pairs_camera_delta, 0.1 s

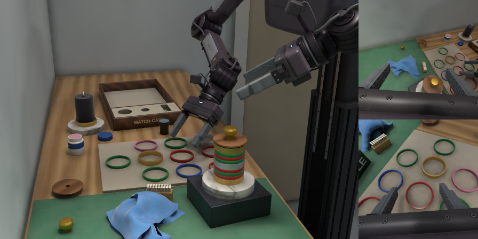R 15 51 1271, -54 82 -21, -68 -28 68, 82. L 133 -70 884, -82 43 38, 24 -35 91, 110. Base. Camera 587, 0 -93 -37

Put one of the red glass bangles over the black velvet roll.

R: position x=-1 y=+3 z=+1 rotation rx=+0.0 ry=-0.1 rz=-0.1 | L: position x=+0 y=+0 z=+0 rotation rx=+0.0 ry=+0.0 rz=-0.1 | base forward=+0 left=+0 turn_left=+0.0
